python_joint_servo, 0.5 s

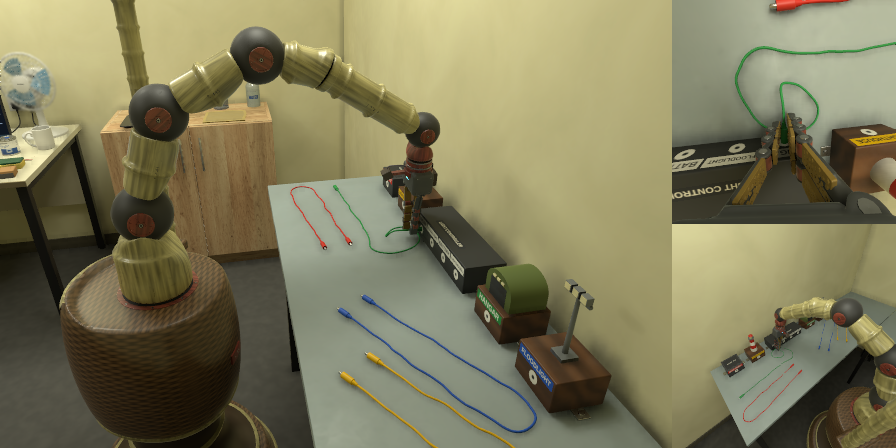R joints -23 18 35 69 9 56 0, 621 295 841, -3 13 -99, -31 94 13, 10. Torso joints 61. Base. Camera 584 -881 1452, -13 88 -46, 99 14 -1
arm.servo_j([-0.406, 0.316, 0.616, 1.198, 0.161, 0.985, -0.001])
arm.gripper.move(0.010)
torso.move(0.061)
base.move(0.000, 0.000, 0.000)

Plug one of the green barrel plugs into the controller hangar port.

arm.servo_j([-0.403, 0.318, 0.616, 1.199, 0.169, 0.990, -0.006])
arm.gripper.move(0.026)
